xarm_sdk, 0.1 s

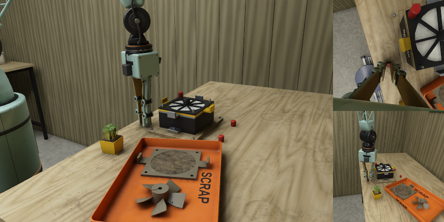R 367 -391 27, 0 0 -100, -37 -93 0, 16. Base. Camera -371 -1000 408, 77 53 -35, 55 -83 -5
arm.set_servo_cartesian([366.7, -391.4, 27.0, 180.0, 0.0, -22.0])
arm.set_gripper_position(77)
base.move(0.0, 0.0, 0.0)

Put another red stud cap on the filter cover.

arm.set_servo_cartesian([366.6, -392.4, 51.0, 180.0, 0.0, -21.9])
arm.set_gripper_position(1)
base.move(-0.1, -0.1, 0.0)
